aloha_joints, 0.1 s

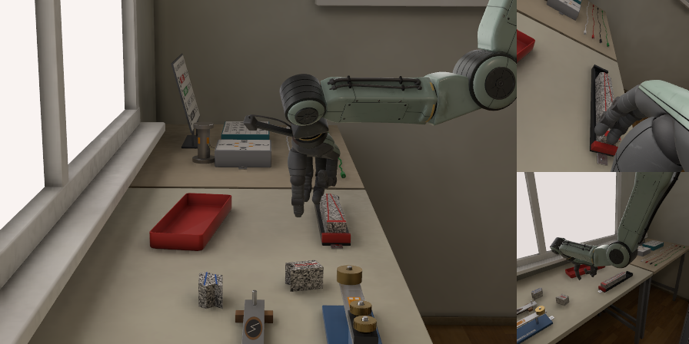R joints 6 13 79 -38 -110 117, 484 -178 112, 0 -11 -99, -63 -77 8, 60, tips 19 16 149, 31 95 150, 9 96 150, -13 48 80. Torso joints 829. Base. Camera 1089 1309 544, -31 -92 -23, -95 32 1
[0.099, 0.221, 1.386, -0.672, -1.926, 2.043, 0.52, 0.019, 0.016, 0.149, 0.031, 0.095, 0.150, 0.009, 0.096, 0.150, -0.013, 0.048, 0.080, 0.829, 0.000, 0.000, 0.000]

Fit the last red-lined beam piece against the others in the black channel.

[-0.046, 0.161, 1.449, -0.713, -1.897, 2.020, 0.52, 0.019, 0.016, 0.149, 0.031, 0.095, 0.150, 0.008, 0.095, 0.150, -0.013, 0.048, 0.080, 0.828, 0.000, 0.000, 0.000]
